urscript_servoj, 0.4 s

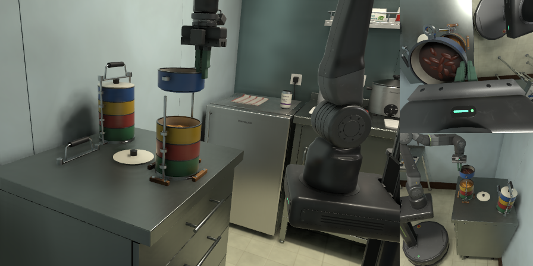R joints -17 10 88 0 82 -58, 440 46 299, -1 0 -100, -96 27 1, 5. Torso joints 502. Base. Camera 289 916 404, 16 -94 -29, -98 -18 6
servoj([-0.2906, 0.1823, 1.5329, 0.0019, 1.4320, -1.0056])
rq_move(243)
set_torso([0.502])
set_base([0.000, 0.000, 0.0000])

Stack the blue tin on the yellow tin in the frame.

servoj([-0.2970, 0.1835, 1.5606, -0.0070, 1.3863, -0.9889])
rq_move(254)
set_base([0.000, 0.000, -0.0001])
